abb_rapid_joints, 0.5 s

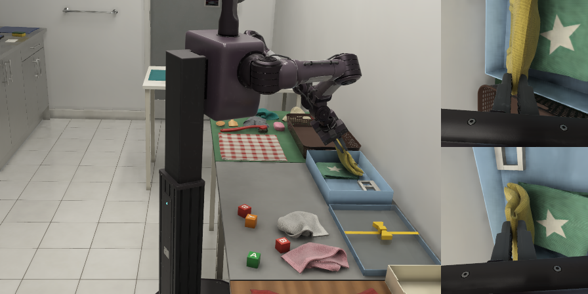R joints 93 9 -124 84 -58 -31 100, 597 -65 938, 58 -16 -80, -73 34 -59, 6. L joints 91 23 -123 80 -23 -9 30, 647 40 939, 50 -35 -80, -72 34 -60, 7. Torso joints 828. Base. Camera -833 -1545 1705, 46 81 -37, 88 -48 4
T_ROB_R: MoveAbsJ [93.2,8.5,-124.0,83.8,-57.8,-30.5,99.7], vmax, fine, tool0;
T_ROB_R: g_MoveTo 6.3;
T_ROB_L: MoveAbsJ [90.5,23.5,-123.1,79.8,-23.2,-8.9,29.6], vmax, fine, tool0;
T_ROB_L: g_MoveTo 7.3;
Set_torso [827.6];
Set_base [0.0,0.0,0.0];

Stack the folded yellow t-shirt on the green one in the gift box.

T_ROB_R: MoveAbsJ [89.9,6.1,-124.6,84.2,-59.1,-35.4,103.5], vmax, fine, tool0;
T_ROB_R: g_MoveTo 4.1;
T_ROB_L: MoveAbsJ [88.2,26.7,-124.6,84.0,-18.5,-13.2,27.3], vmax, fine, tool0;
T_ROB_L: g_MoveTo 7.2;
